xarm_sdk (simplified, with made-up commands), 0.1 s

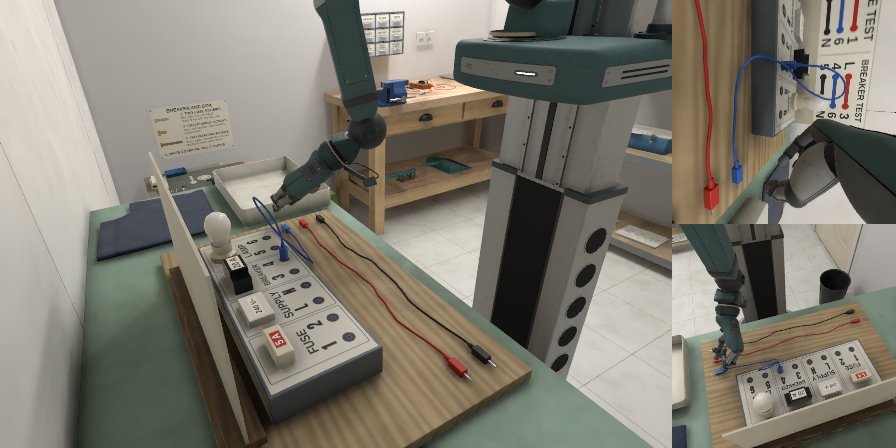R 489 -176 98, 29 -65 -70, 92 40 1, 14, tips 15 26 124, 15 67 125, 6 44 74. Camera 697 591 461, -34 -81 -47, -91 41 -5
arm.set_servo_cartesian([488.8, -176.1, 97.7, 179.4, 45.3, 113.0])
arm.set_gripper_position(125)
arm.move_thumb(14.6, 26.4, 124.0)
arm.move_index(15.4, 67.2, 125.4)
arm.move_middle(6.5, 43.8, 74.4)

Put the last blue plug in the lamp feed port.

arm.set_servo_cartesian([487.0, -188.5, 79.4, 179.9, 45.1, 112.0])
arm.set_gripper_position(126)
arm.move_thumb(14.8, 26.3, 123.9)
arm.move_index(15.3, 67.7, 125.3)
arm.move_middle(6.5, 44.0, 74.2)
